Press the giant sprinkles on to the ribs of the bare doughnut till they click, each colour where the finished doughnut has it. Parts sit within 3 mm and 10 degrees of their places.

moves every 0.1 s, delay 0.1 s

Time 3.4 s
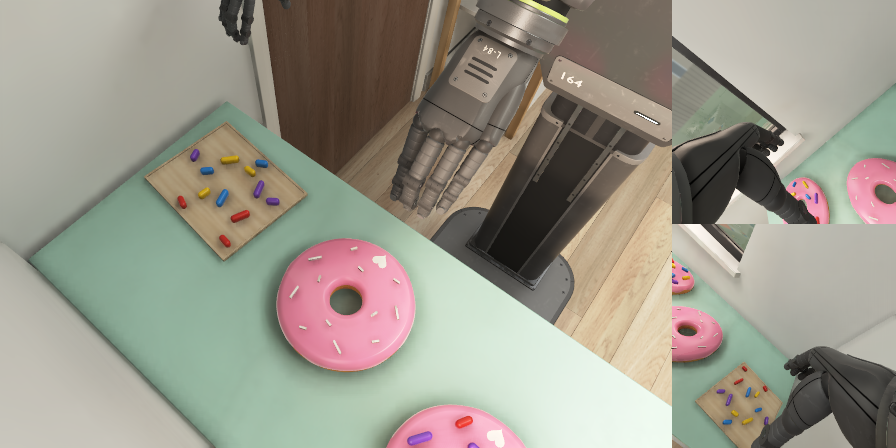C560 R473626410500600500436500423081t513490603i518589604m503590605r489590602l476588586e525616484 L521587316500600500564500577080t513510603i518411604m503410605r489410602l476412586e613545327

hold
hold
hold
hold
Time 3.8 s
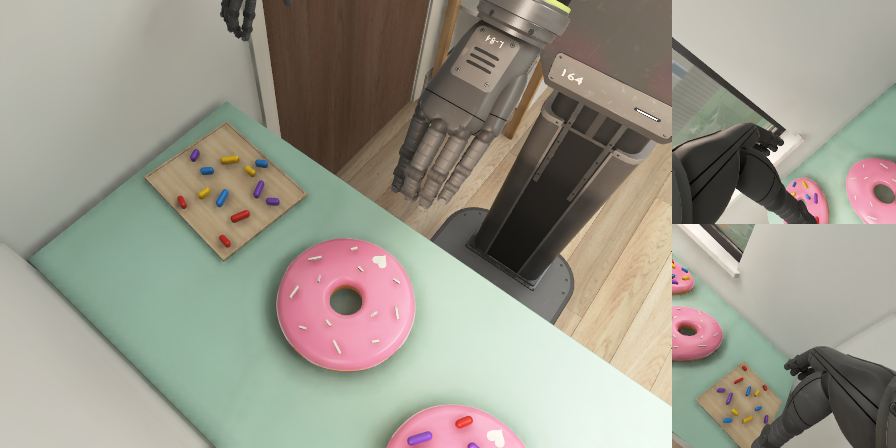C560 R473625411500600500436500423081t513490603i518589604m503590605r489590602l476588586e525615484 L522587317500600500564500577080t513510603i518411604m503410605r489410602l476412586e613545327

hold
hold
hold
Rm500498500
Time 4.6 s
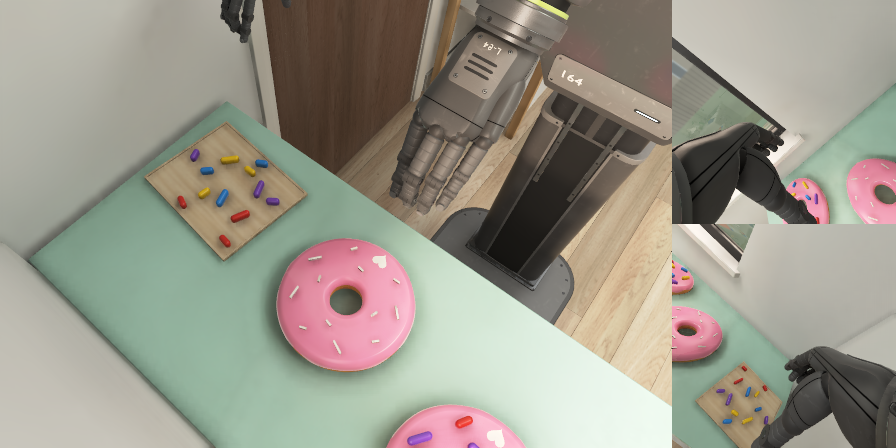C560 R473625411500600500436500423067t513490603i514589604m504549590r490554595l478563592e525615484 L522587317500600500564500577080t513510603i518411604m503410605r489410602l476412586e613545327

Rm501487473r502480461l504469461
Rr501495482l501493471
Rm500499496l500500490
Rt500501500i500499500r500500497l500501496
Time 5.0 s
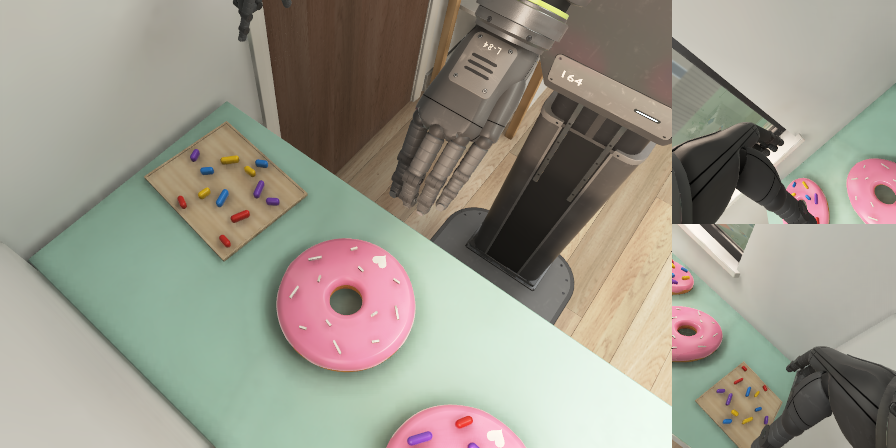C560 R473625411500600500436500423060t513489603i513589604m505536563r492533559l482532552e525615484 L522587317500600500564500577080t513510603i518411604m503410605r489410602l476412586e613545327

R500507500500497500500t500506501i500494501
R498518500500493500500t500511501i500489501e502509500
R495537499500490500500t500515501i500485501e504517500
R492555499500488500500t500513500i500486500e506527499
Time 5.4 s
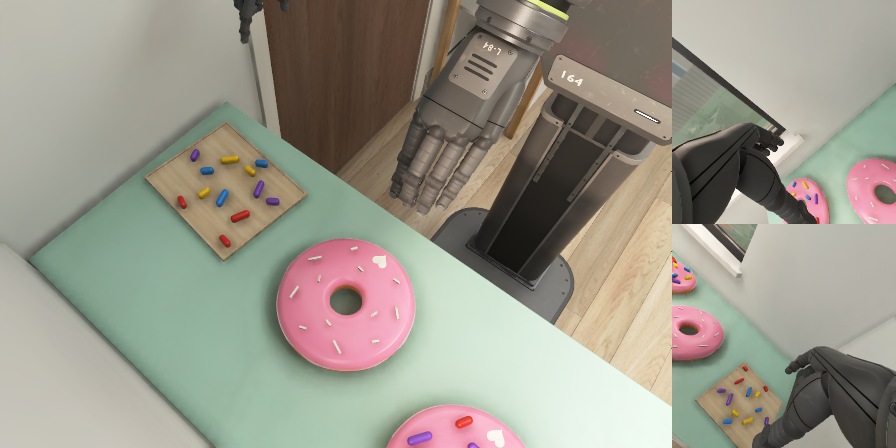C560 R473629411501600500440500420047t513498604i513580605m505536562r492533556l482533550e525618484 L522587317500600500564500577080t513510603i518411604m503410605r489410602l476412586e613545327

R489571498500487500500t500512500i500487500e507531498
R488580498500486501500t500513500i500488500e507531496
R487584497500486501500t500503500i500497500e504531493
R488586497500486501500t501511498i501490498m500500499r500500498l501500499e501525492
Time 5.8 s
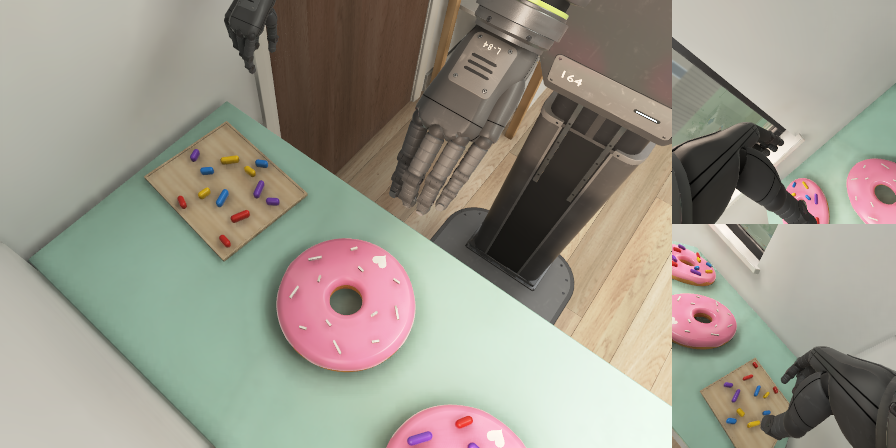C560 R469651410501600500451501413023t513514605i513563605m505536562r492533556l482533550e527627483 L522587317500600500564500577080t513510603i518411604m503410605r489410602l476412586e613545327

R488586497500486501500t499500500i500497500m500501500r500500499
R487587498500487501500t499503500i499497500
R487586498500487501500t500502500i500499500
R487584499500487501500t502517496i502484496m500500499r500501499l500500499
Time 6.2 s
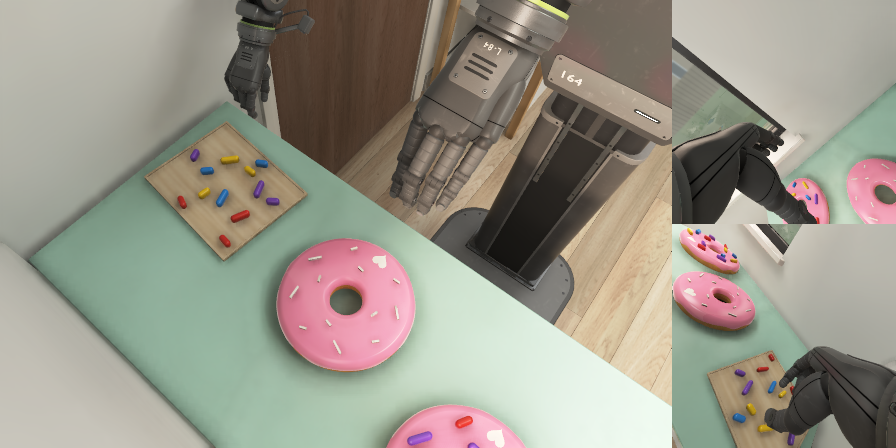C560 R464678409501600500466500406019t512517604i513560605m505537562r492533555l483533550e525632479 L522587317500600500564500577080t513510603i518411604m503410605r489410602l476412586e613545327

R488574500500487501500t500502500i500499500m500500501r500500501l500500501
R490561501500487501500t500508499i500494499m501500500r500501500l499500500
R493541500500490501500t499494502i498508502m500500501r500500501l500500501
R496524500500493501500
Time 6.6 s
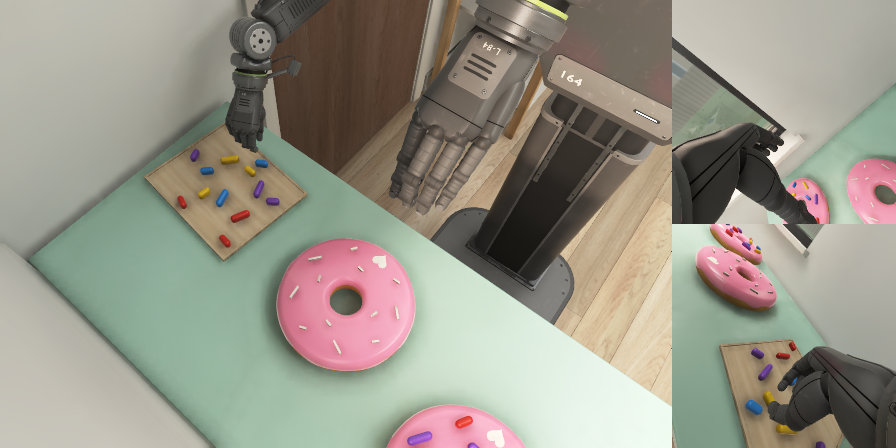C560 R460703409501600500481500402007t513526603i513553604m505537562r492534555l482533550e520637472 L521587317500600500564500577080t513510603i518411604m503410605r489410602l476412586e613545327

hold
R501504500500499501500
hold
hold
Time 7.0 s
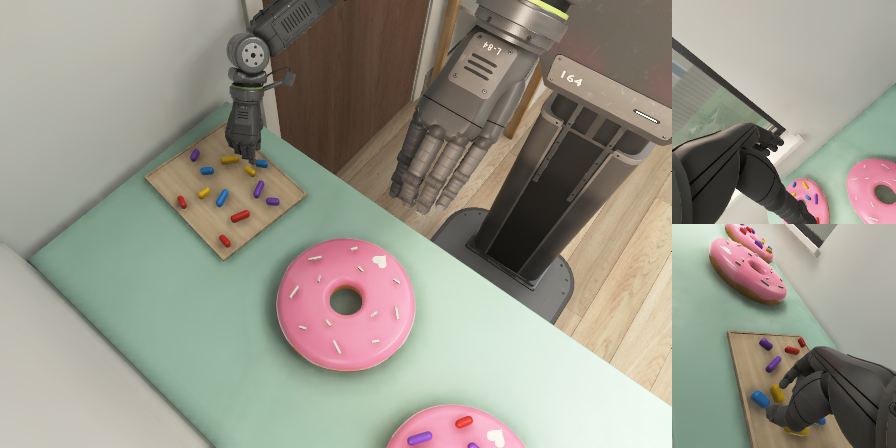C560 R459706408500600500484500401014t512521605i512558605m505537563r492534556l482533550e519639470 L522587317500600500564500577080t513510603i518411604m503410605r489410602l476412586e613545327

hold
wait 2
R502498501
R503497501
hold
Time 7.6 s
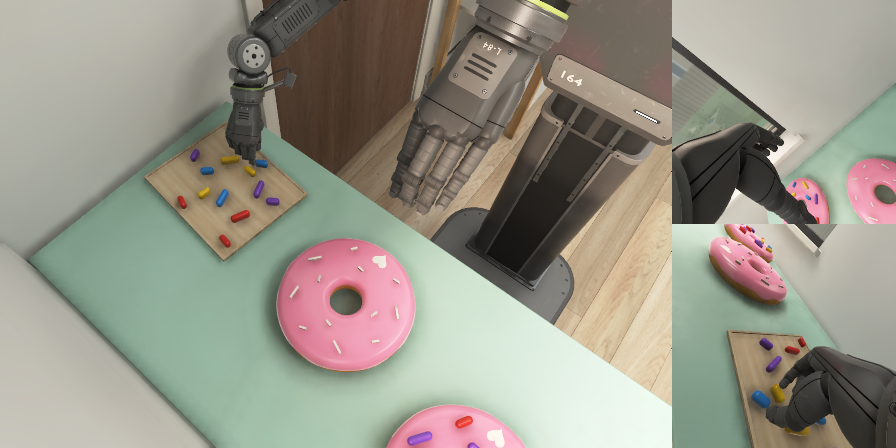C560 R459706408500600500483500401015t512520605i512558605m505537563r492534556l482533550e519639471 L522587317500600500564500577080t513510603i518411604m503410605r489410602l476412586e613545327

hold
hold
hold
R503499499
R505500499
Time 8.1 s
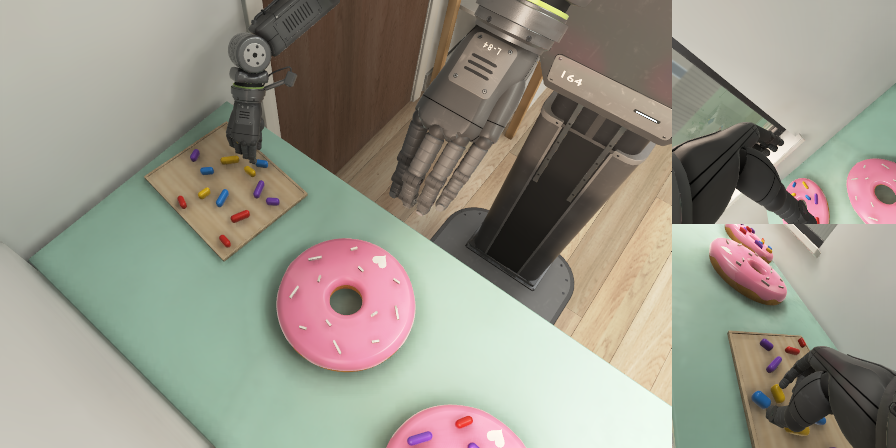C560 R460706408500600500483500401015t512520605i512558605m505537563r492534556l482533550e519638471 L522587317500600500564500577080t513510603i518411604m503410605r489410602l476412586e613545327

R507501499500501500500
R507502499
R505504500
R504506500
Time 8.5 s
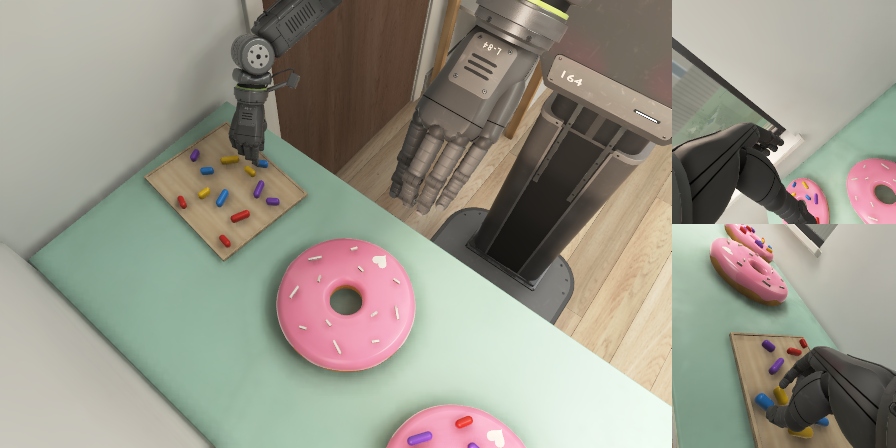C560 R461707408500600500483500402015t512520605i512558605m505537563r492534556l482533550e520639472 L522587317500600500564500577080t513510603i518411604m503410605r489410602l476412586e613545327

R502507500
R502506500
R501506500
R502505500
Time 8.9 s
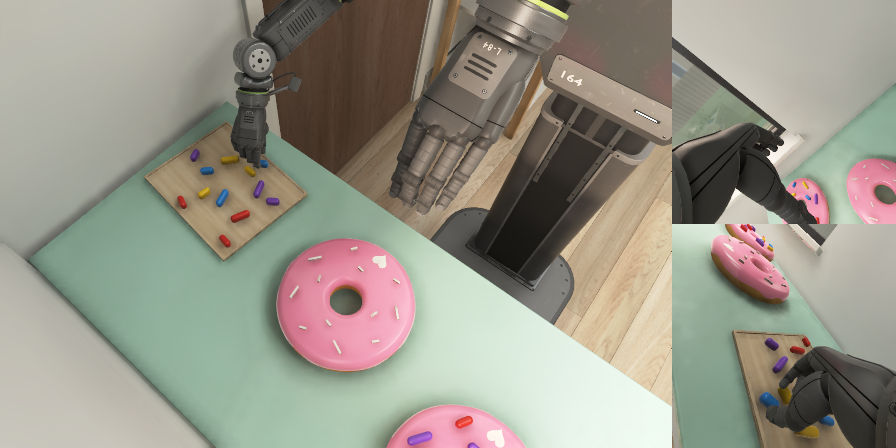C560 R461709408500600500483500402015t512520605i512558605m505537563r492534556l482533550e520640471 L522587317500600500564500577080t513510603i518411604m503410605r489410602l476412586e613545327

R502505500
R502505500
R501505500
R501504500
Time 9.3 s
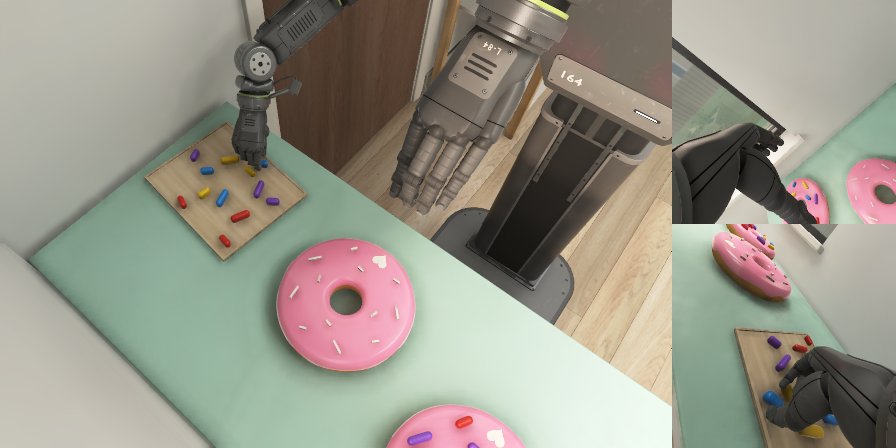C560 R462711408500600500483500402015t512520605i512558605m505537563r492534556l482533550e521642470 L522587317500600500564500577080t513510603i518411604m503410605r489410602l476412586e613545327

R501504501
R501503501
R501503501
R502503500
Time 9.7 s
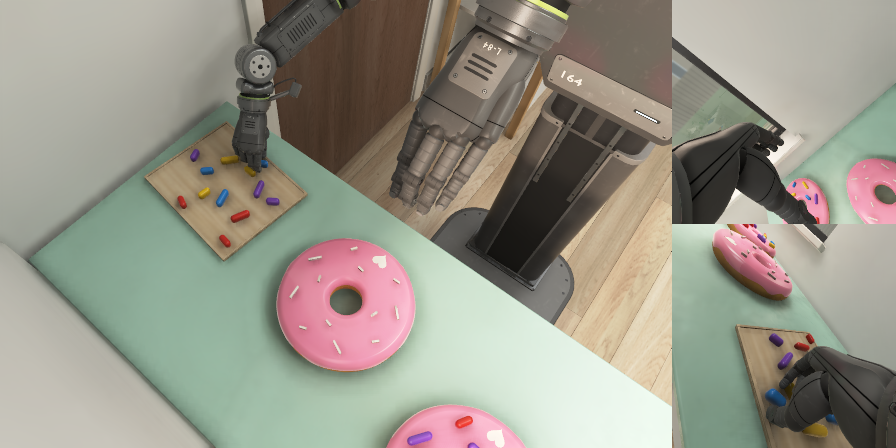C560 R461713408500600500483500402015t512520605i512558605m505537563r492534556l482533550e521643470 L522587317500600500564500577080t513510603i518411604m503410605r489410602l476412586e613545327

R502504500
R501499500
hold
hold
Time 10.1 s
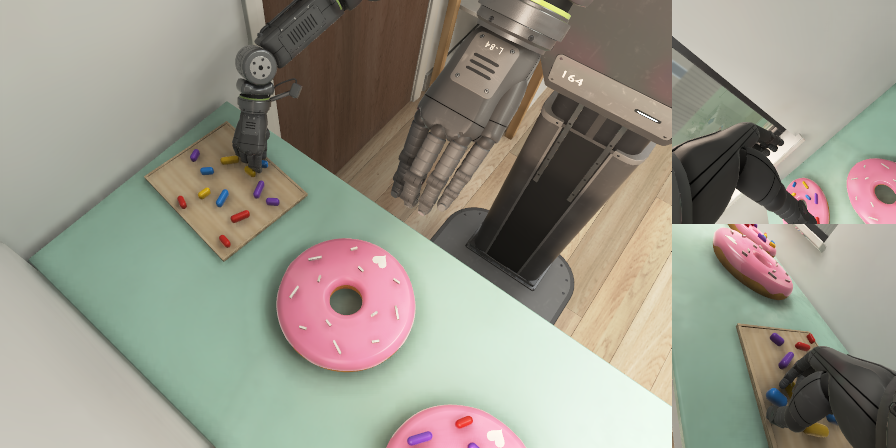C560 R462713408500600500483500402014t512521604i512558605m505537563r492534556l482533550e521643469 L522587317500600500564500577080t513510603i518411604m503410605r489410602l476412586e613545327

hold
Rt500499500
R502499500
hold
hold
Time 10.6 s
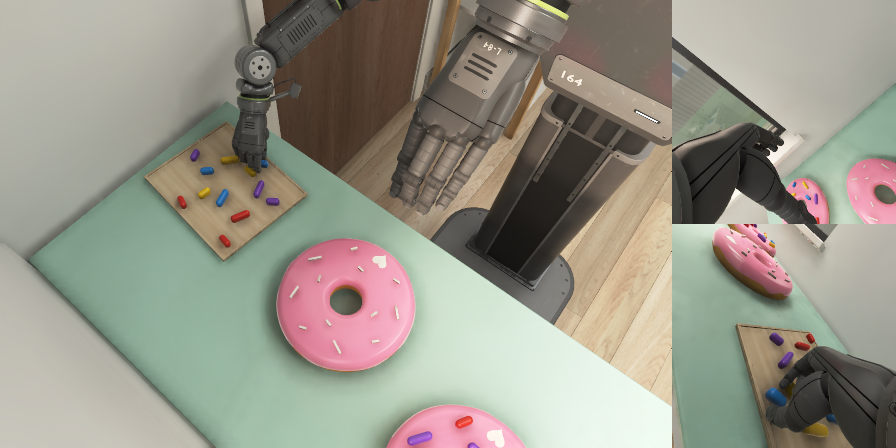C560 R461713408500600500483500402015t513520604i512558605m505537563r492534556l482533550e521643469 L522587317500600500564500577080t513510603i518411604m503410605r489410602l476412586e613545327

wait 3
R502497500t500502500i500497500
Rt500505500i500495500
R502496500i500495500
Rt500505500i501495500
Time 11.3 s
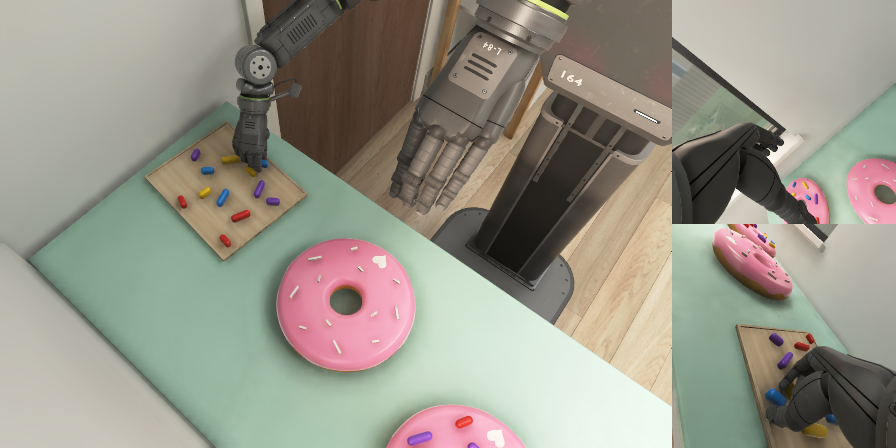C560 R462712408500600500483500402011t513523604i513555605m505537563r492534556l482533550e521642470 L522587317500600500564500577080t513510603i518411604m503410605r489410602l476412586e613545327

Rt500504500i501495500
Rt500504500i501495500
Rt500504500i500495500
Rt500501500i500497500
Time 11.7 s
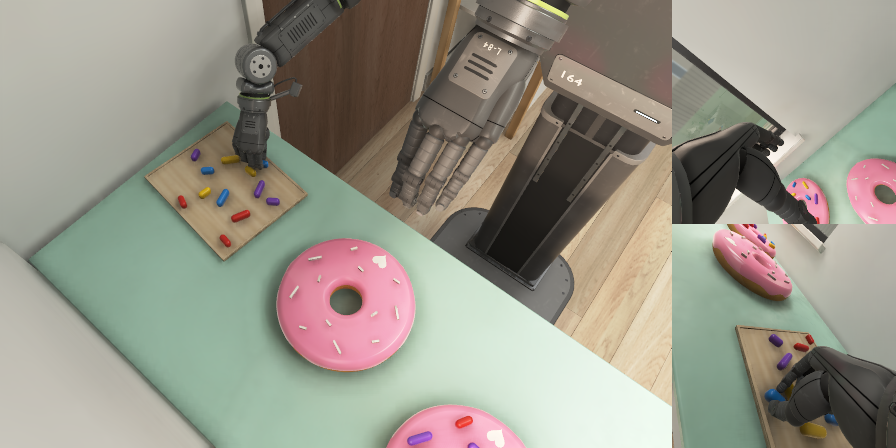C560 R462712408500600500483500402004t513527605i514550606m505537563r492534556l482533550e521642470 L522587317500600500564500577080t513510603i518411604m503410605r489410602l476412586e613545327

Rt500504498i500495498m500500499r500500499
Rt500509497i501491496m500500497r500500498l500500498
Rt501512496i502490496r500500497
Rt501507498i501495498m500500497l501500498
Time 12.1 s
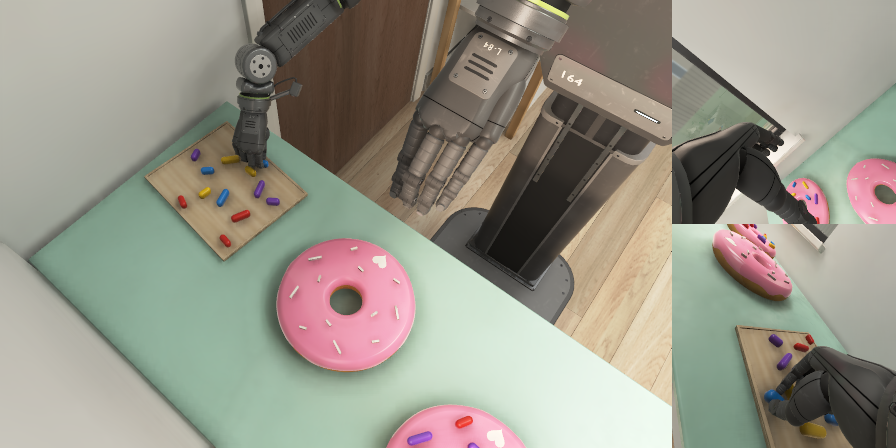C560 R462712408500600500483500402001t513528604i514547605m505537560r492534554l482533549e521642470 L522587317500600500564500577080t513510603i518411604m503410605r489410602l476412586e613545327

R501498501500499501500m500500497r500500498l501500498
R501490501500493501500r500500498
R502477499500486500500m500500498l500500498
R506459490500478500500t500503499r500501498l500501499
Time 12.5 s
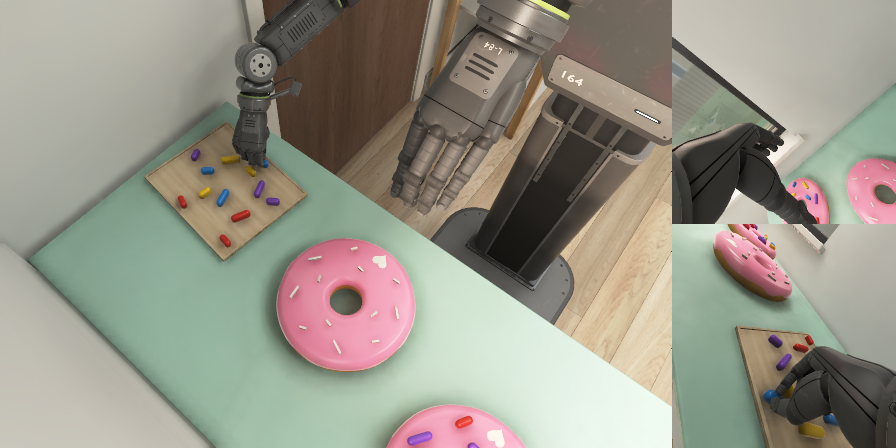C560 R462710408500600500486500401000t513533603i514544604m505537558r492534552l483533547e520641470 L522587317500600500564500577080t513510603i518411604m503410605r489410602l476412586e613545327

R511446478500472500500t500503499i500497499m500500499l500501499
R520451460500467500500t500504499i501496499m500500498l500501499
R523465455500470500500t499499502i499501502m500500506r500499505l500499504
R518481466t499499502
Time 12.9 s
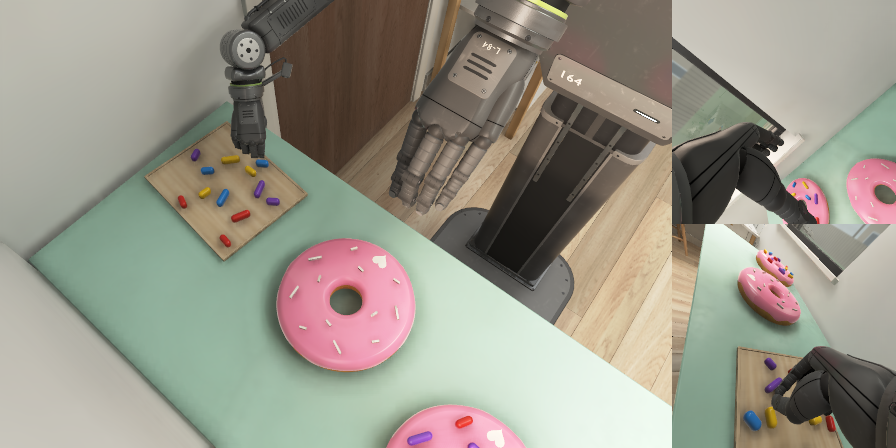C560 R466695398499600500520500402000t513533603i514544604m505537557r492534551l482534546e514636467 L522587317500600500564500577080t513510603i518411604m503410605r489410602l476412586e613545327

Rt500501501i500499501m500500505
R505497494499496500500t500504500i500497500
Rt500502499
R502499500t500507497i501492497m500500499r500501499l500500499
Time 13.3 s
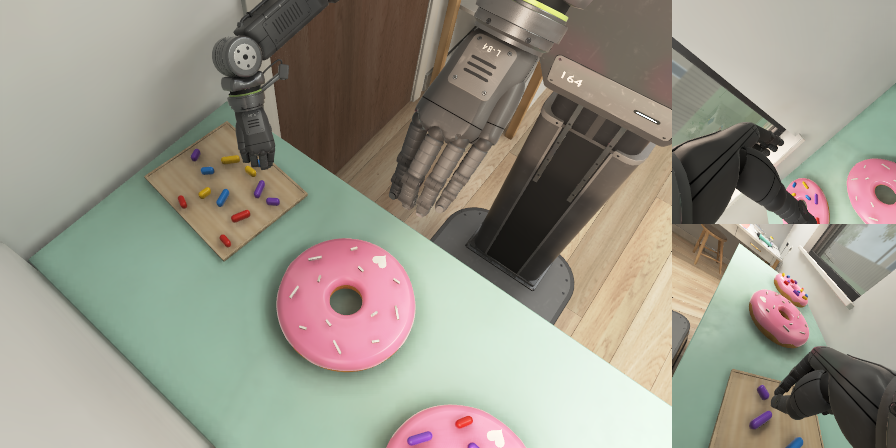C560 R468693394499600500528500404000t513534605i514544606m505537562r492533555l482533550e513636465 L522587317500600500564500577080t513510603i518411604m503410605r489410602l476412586e613545327

Rt501512496i502487495m500500497r500500497l500500498
Rt501509498i502491497r500500498l501500498
R498504505501504498500t501506498i501495498m500500499
R493510513502510496500t501496500i500504500m500500501r500500501l500500501
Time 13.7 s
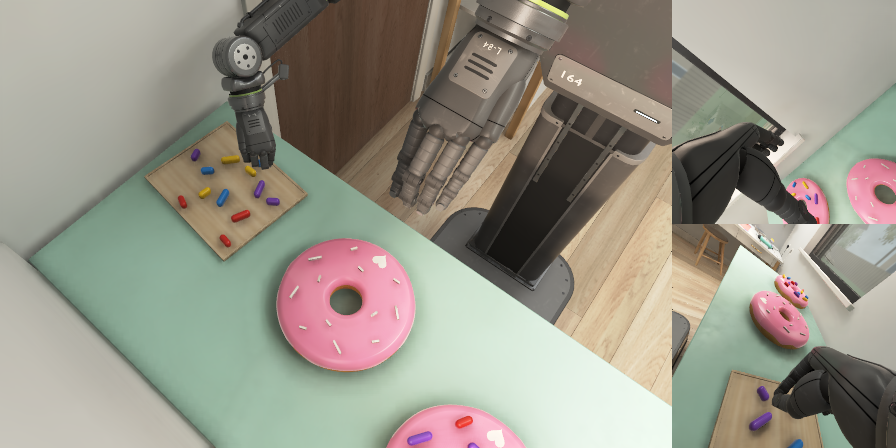C560 R468694394500600500528500404000t512534604i515542605m505537560r492534553l483533548e513637464 L522587317500600500564500577080t513510603i518411604m503410605r489410602l476412586e613545327

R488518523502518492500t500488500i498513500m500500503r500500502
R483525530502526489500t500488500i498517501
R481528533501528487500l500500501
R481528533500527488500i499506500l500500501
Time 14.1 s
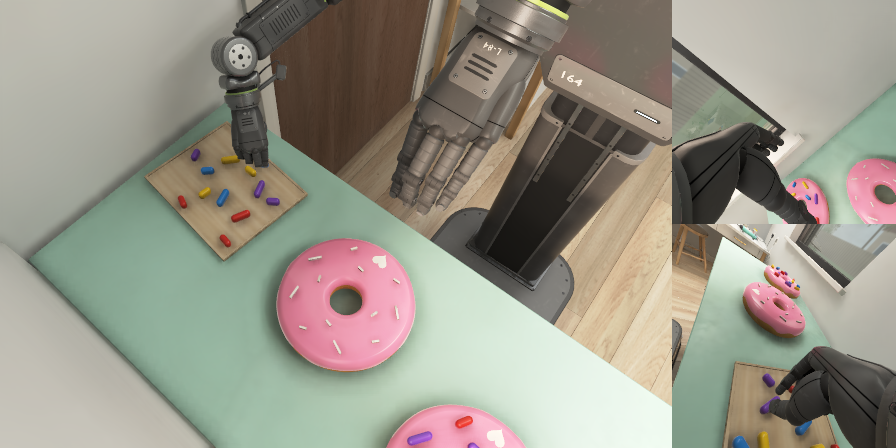C560 R464699401509600501509500400009t512524604i513554606m505537562r492534555l482533549e514639465 L522587317500600500564500577080t513510603i518411604m503410605r489410602l476412586e613545327

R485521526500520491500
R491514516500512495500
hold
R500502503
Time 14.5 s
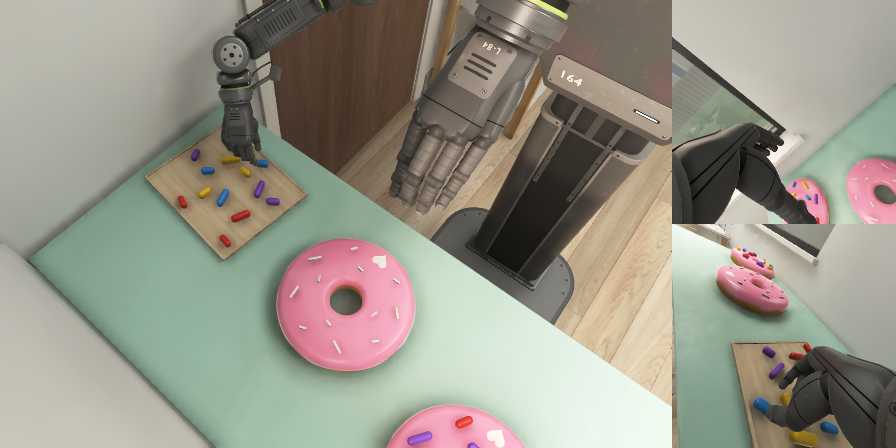C560 R459706408519598497488500401014t512521604i512558606m505537563r492534555l482533550e515642463 L522587317500600500564500577080t513510603i518411604m503410605r489410602l476412586e613545327

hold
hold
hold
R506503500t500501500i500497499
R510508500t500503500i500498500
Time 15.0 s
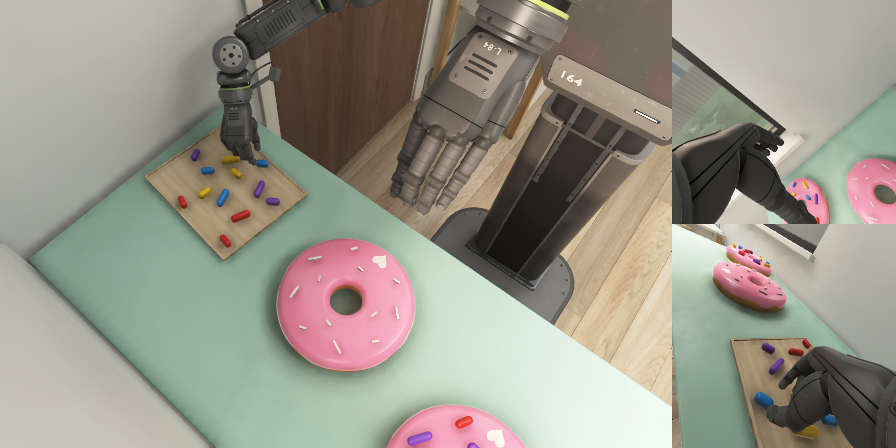C560 R459707409519598497487500401013t512521604i512557606m505537563r492534555l482533550e515642464 L522587317500600500564500577080t513510603i518411604m503410605r489410602l476412586e613545327

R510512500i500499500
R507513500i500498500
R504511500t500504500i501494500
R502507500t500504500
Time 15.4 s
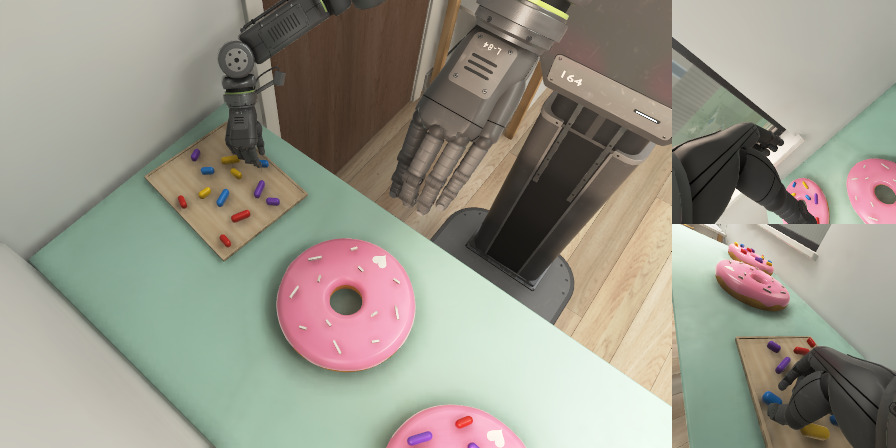C560 R461711409519598497487500401008t513524604i513554606m505537563r492534555l482533550e517644464 L522587317500600500564500577080t513510603i518411604m503410605r489410602l476412586e613545327

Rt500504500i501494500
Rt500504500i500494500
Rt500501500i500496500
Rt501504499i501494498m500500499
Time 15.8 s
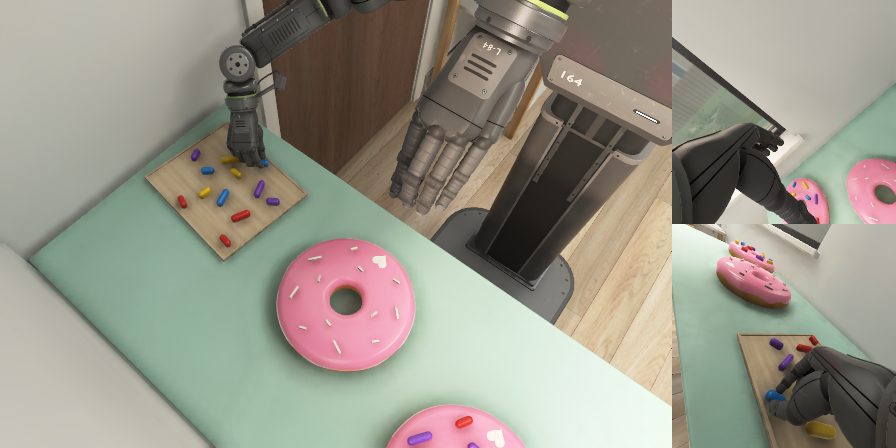C560 R461712408519598497487500401003t513527605i513549607m505537563r492534555l482533550e517645463 L522587317500600500564500577080t513510603i518411604m503410605r489410602l476412586e613545327

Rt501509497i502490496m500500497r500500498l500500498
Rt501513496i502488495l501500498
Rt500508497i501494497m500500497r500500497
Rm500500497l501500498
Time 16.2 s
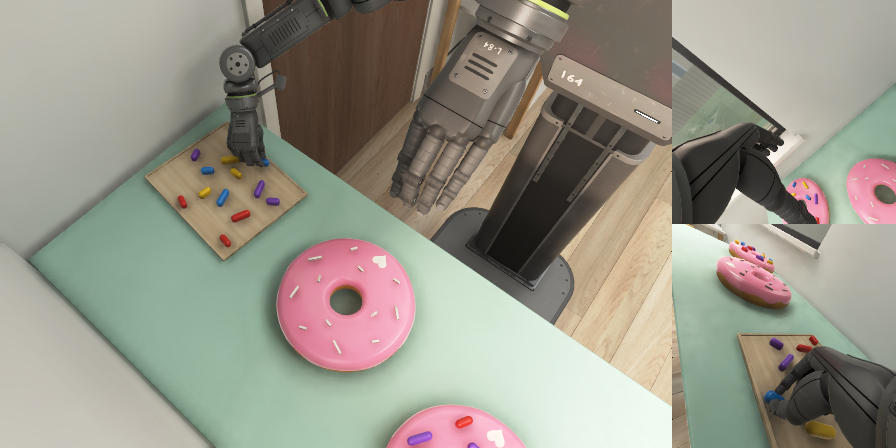C560 R461712409519598497487500401001t513528604i514547605m505537559r492534553l483533548e517645463 L522587317500600500564500577080t513510603i518411604m503410605r489410602l476412586e613545327

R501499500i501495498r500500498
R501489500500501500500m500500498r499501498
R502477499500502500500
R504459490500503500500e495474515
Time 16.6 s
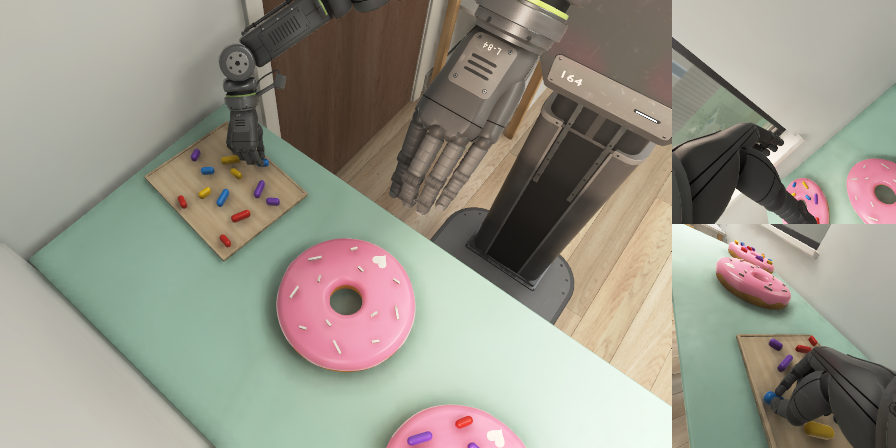C560 R461709409519598497486500401000t513533602i514543604m505537557r492534551l483533546e517643464 L522587317500600500564500577080t513510603i518411604m503410605r489410602l476412586e613545327

R507446477500503500500i500496499r500501499l500501499
R513451456500503500500t501503499i501495498m500500499
R515466449500503500500t500499502i500500501m500500506r500499505l500500504
R512482461
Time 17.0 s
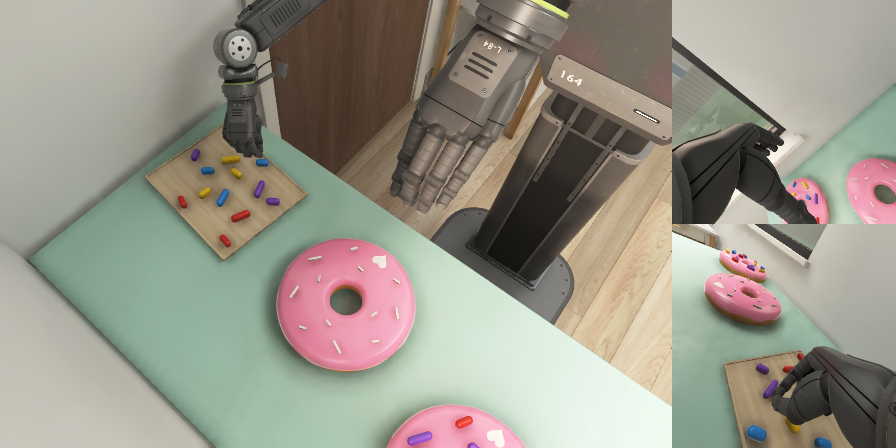C560 R464695398518598497483501401000t513533603i514543604m505537558r492534551l482533547e514635467 L522587317500600500564500577080t513510603i518411604m503410605r489410602l476412586e613545327

Rt500501501i500500501m500500505
Rt500503500i500498500
R502498498t500504500
Rt500504500
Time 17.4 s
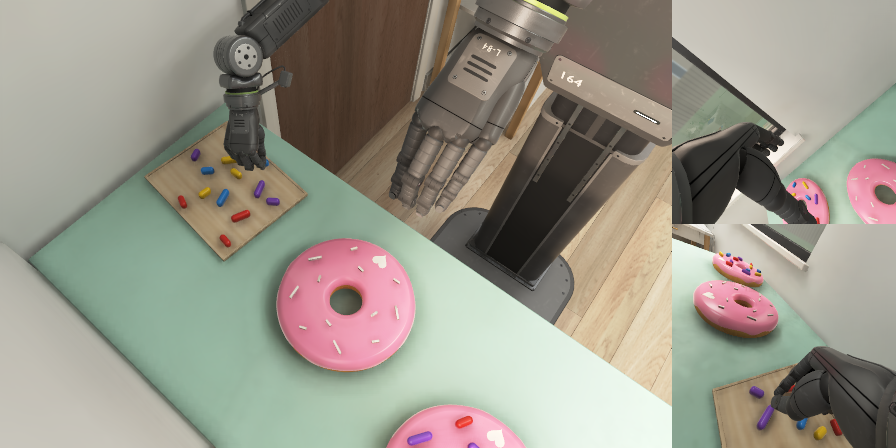C560 R465693393518598497482500402000t512533604i514544605m505537562r492533555l482533550e513635466 L522587317500600500564500577080t513510603i518411604m503410605r489410602l476412586e613545327

Rt500503499i500496499
Rt501504498i501494498m500500498r500500499l500500499
R503504497500499503500t501501499i501497499m500500499
R504511492501497506500t500494500i499506500
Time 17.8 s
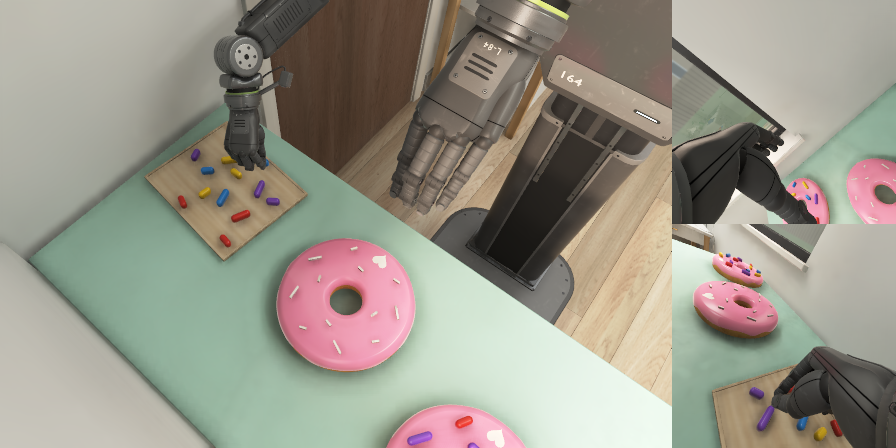C560 R465694392517598497482500402000t512533604i514543605m505537561r492533554l482533549e513635466 L522587317500600500564500577080t513510603i518411604m503410605r489410602l476412586e613545327

R506518487501495509500t500488500i498515501m500500501r500500501l500500501
R506521485501494510500t500488500i498515500
R507522484501494511500i499510500
R507522484501494511500
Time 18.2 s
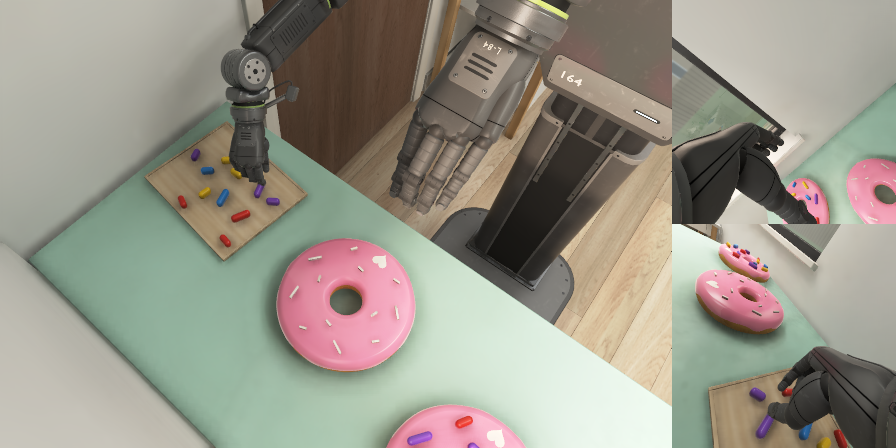C560 R466701388507600499488500401013t512521604i512557606m505537562r492533555l482533550e513639464 L522587317500600500564500577080t513510603i518411604m503410605r489410602l476412586e613545327

R506518486501495509500
R504512491
R503506495
R502502498500499502500
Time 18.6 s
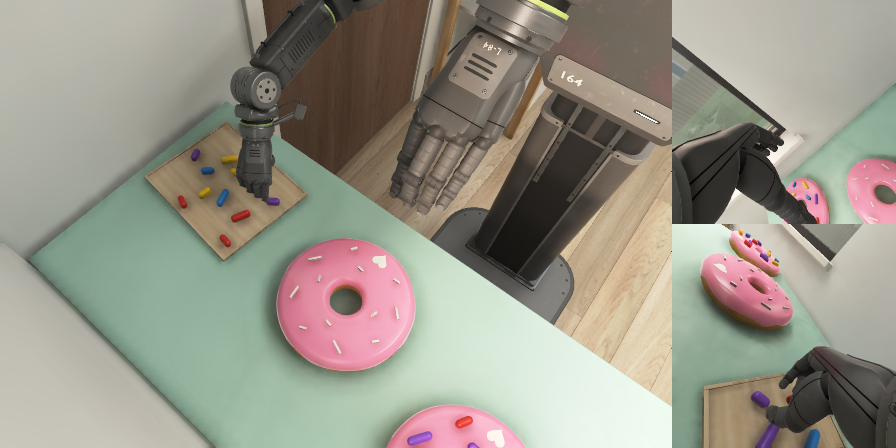C560 R467705385501600500492500400015t512520604i512558606m505537562r492534555l482533550e514642462 L522587317500600500564500577080t513510603i518411604m503410605r489410602l476412586e613545327

hold
hold
R502499501500500500500
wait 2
R502500500
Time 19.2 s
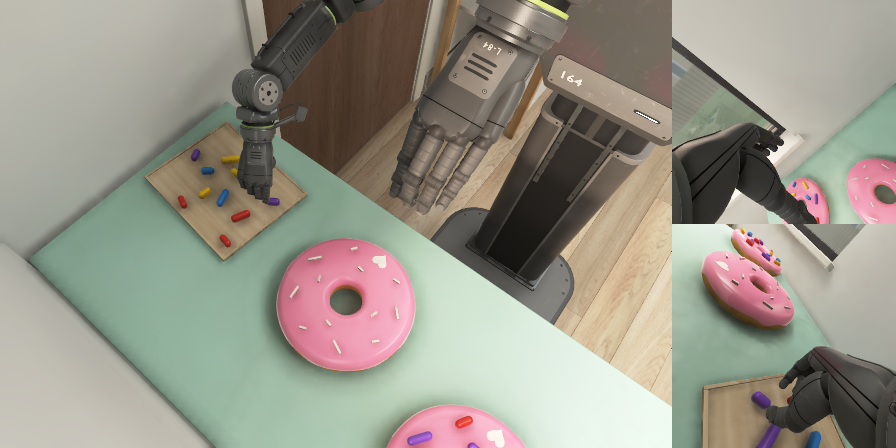C560 R467705385500600500492500400015t512520604i513558606m505537562r492534555l482533550e514643462 L522587317500600500564500577080t513510603i518411604m503410605r489410602l476412586e613545327

R504502500
R506503499
R507504499
R506505500
R504506500
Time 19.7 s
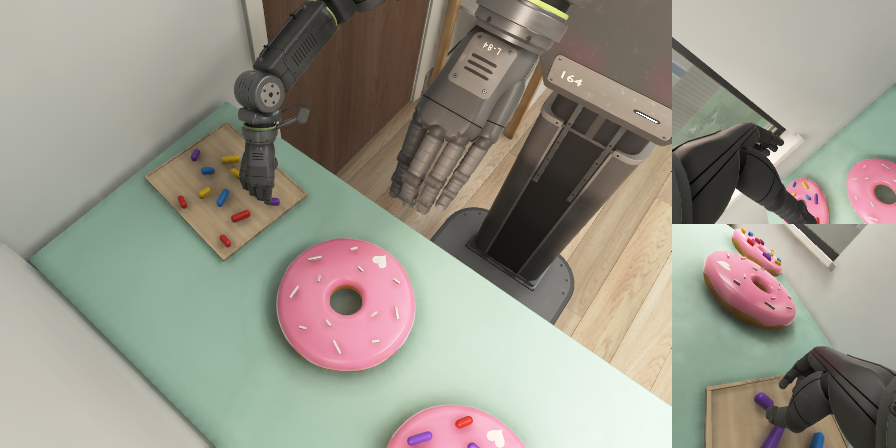C560 R468707384500600500492500400015t512520604i512558606m505537562r492534555l482533550e515643462 L522587317500600500564500577080t513510603i518411604m503410605r489410602l476412586e613545327

R502507500
R501507500
R501506500
R501505500
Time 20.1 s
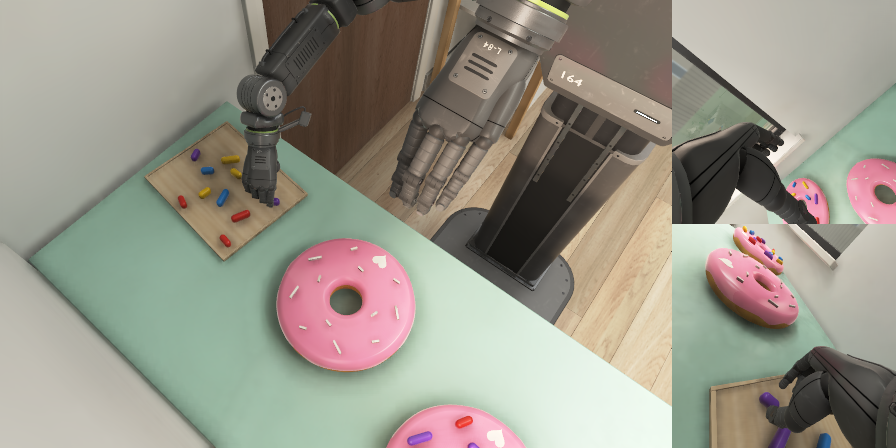C560 R469709384500600500492500400015t512520604i513558606m505537562r492534555l482533550e515645461 L522587317500600500564500577080t513510603i518411604m503410605r489410602l476412586e613545327

R502505500
R502505500
R501505500
R501505500
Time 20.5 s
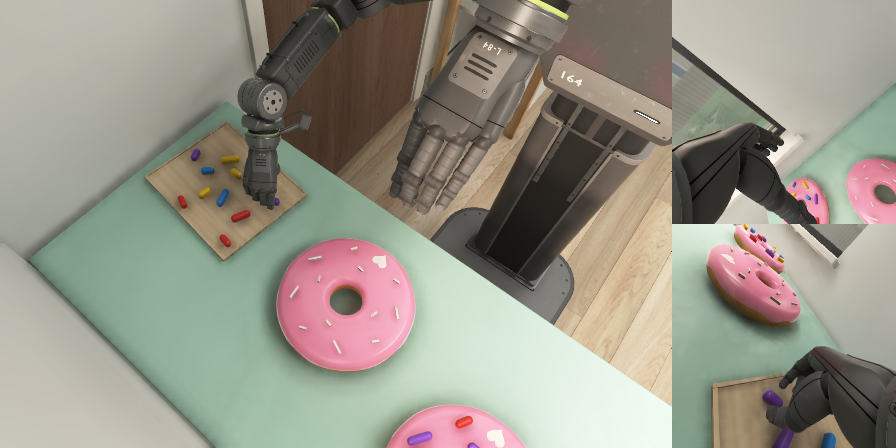C560 R469711384500600500492500400015t512520604i512558606m505537562r492534555l482533550e516646461 L522587317500600500564500577080t513510603i518411604m503410605r489410602l476412586e613545327

R501504500
R501504500
R501503501
R502503501
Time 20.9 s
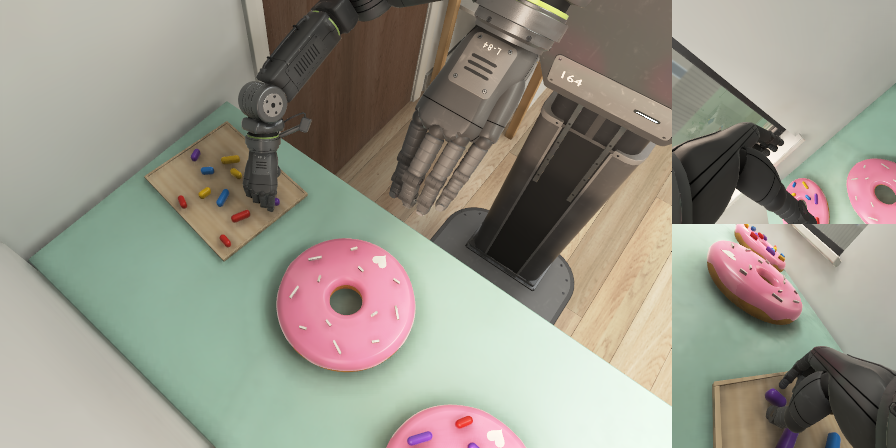C560 R469713384500600500492500400015t512520604i513558606m505537562r492534555l482533550e516647460 L522587317500600500564500577080t513510603i518411604m503410605r489410602l476412586e613545327

R502503501
R502504500
R501505500
R501499500i500501500
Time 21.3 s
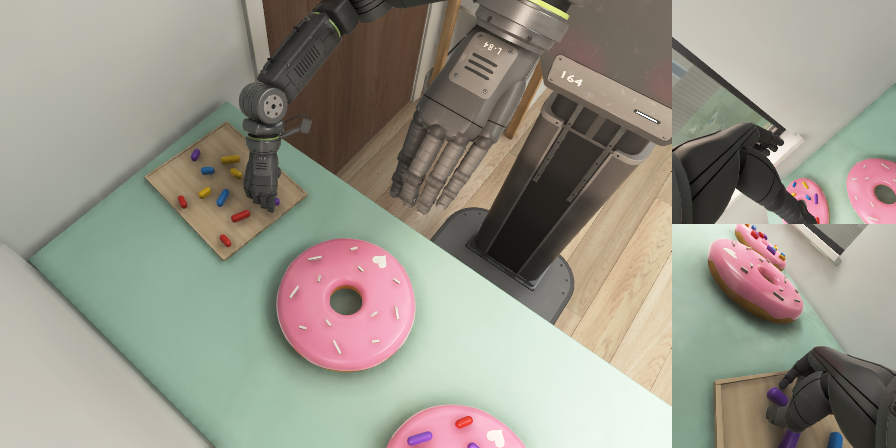C560 R469713384500600499492499400014t513520604i513557605m505537562r492534555l482533550e516647460 L522587317500600500564500577080t513510603i518411604m503410605r489410602l476412586e613545327

hold
Ri500502500
hold
hold
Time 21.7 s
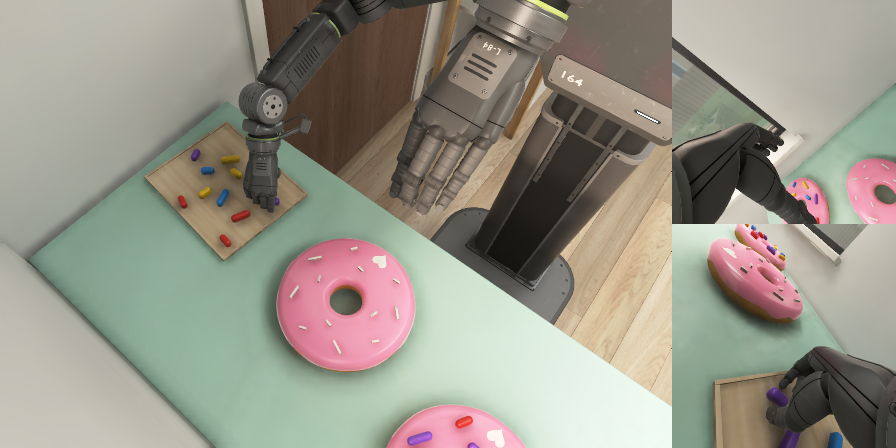C560 R469713384500600500492500400015t512520604i513558605m505537562r492533555l482533550e516647460 L521587317500600500564500577080t513510603i518411604m503410605r489410602l476412586e613545327

Ri500502500
hold
Rt500503500i500497500
R502497501t500505500
R502496501i500496500
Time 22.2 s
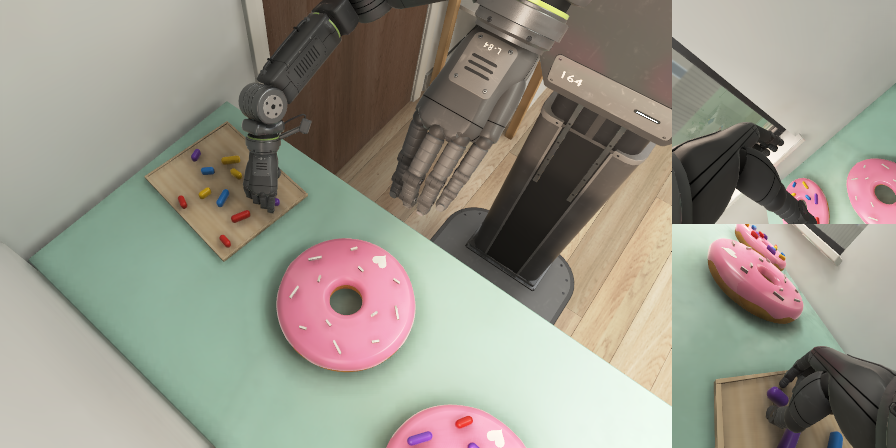C560 R469713384500600500492500400013t513522604i513558605m505537562r492534555l482533550e516647460 L522587317500600500564500577080t513510603i518411604m503410605r489410602l476412586e613545327

Rt500504500i500496500
Rt500503500i500496500
Rt500503500i500496500
Rt500504500i500495500
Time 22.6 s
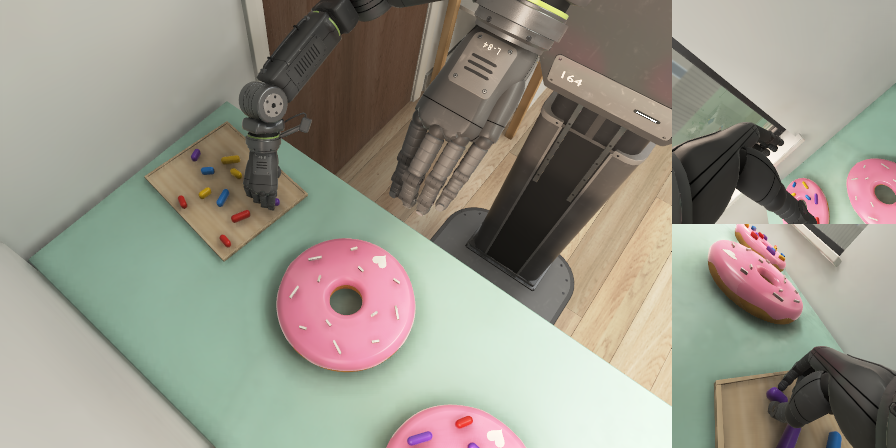C560 R469713384500600500492500400006t513526604i513553605m505537562r492534555l482533550e516647460 L522587317500600500564500577080t513510603i518411604m503410605r489410602l476412586e613545327

Ri500495500
Rt500501500i500498500
Rt501504498i501496498l501500499
Rt501509497i502491497m500500498r500500498l500500498
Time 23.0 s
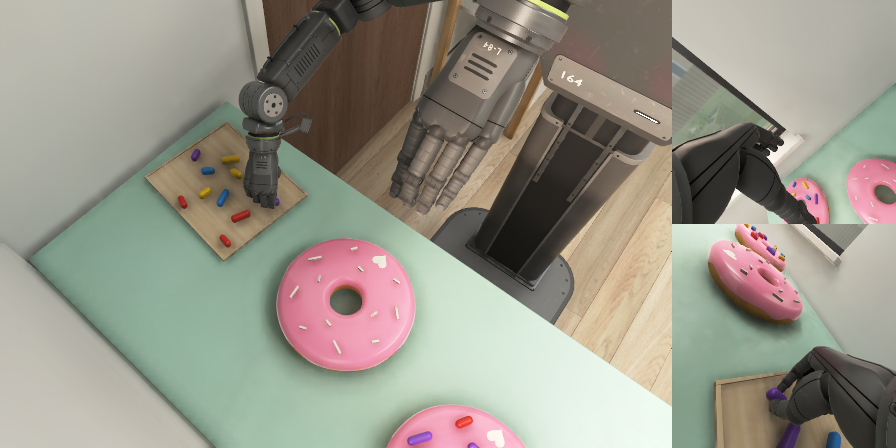C560 R469713384500600500492500400003t513528604i513551606m505537562r492533555l482533550e516647460 L522587317500600500564500577080t513510603i518411604m503410605r489410602l476412586e613545327

Rt501512496i502489496m500500497l501500498
Rr500500497l501500498
R502496500500499500500m500500497l501500498
R502486500500498500500r500500498
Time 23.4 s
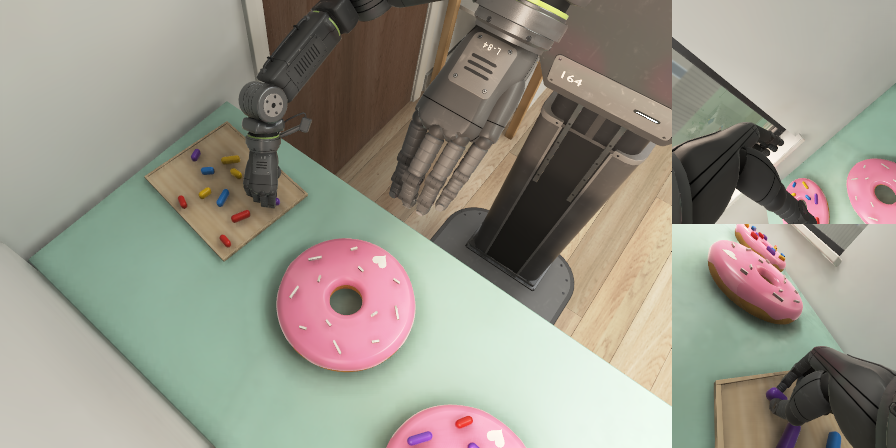C560 R469713384500600500493500400002t513529604i514550605m505537559r492533553l483533547e516647460 L522587317500600500564500577080t513510603i518411604m503410605r489410602l476412586e613545327

R503472497500497500500m500500497r500500498l500500498
R508455490500496500500
R515447478500496500500m500500498r500500498l500500498
R526454461500496500500m500500498r500500498
